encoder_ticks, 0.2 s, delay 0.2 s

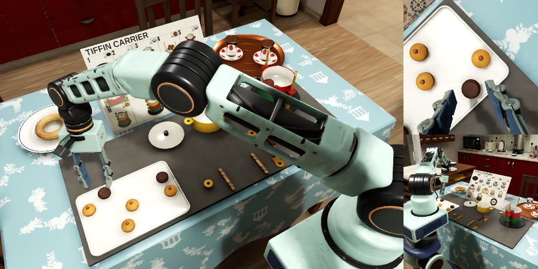R joints -39 67 -6 54 18 66 56, 512 418 94, -20 10 -98, 48 88 -1, 49. Torso joints 392. Base. Camera -45 368 829, 58 -29 -76, -47 -88 -2
1609,2813,1983,2659,2257,2801,2689,49,392,0,0,2048

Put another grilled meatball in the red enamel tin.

1611,2825,1986,2661,2259,2780,2683,49,392,0,0,2048
